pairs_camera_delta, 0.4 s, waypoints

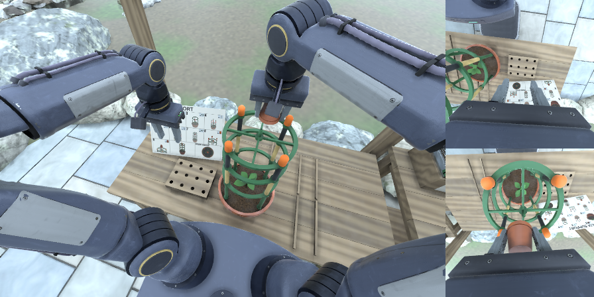R 123 -91 469, 6 36 93, -97 -20 14, 52. L -161 -37 544, 0 58 81, -96 -23 16, 46. Base. Camera 900, 0 -58 -81

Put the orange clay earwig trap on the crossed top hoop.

R: position x=-15 y=+23 z=+16 rotation rx=-0.1 ry=+0.9 rz=+1.8 grip=-10 | L: position x=+0 y=+0 z=+0 | base forward=+0 left=+0 turn_left=+0.0
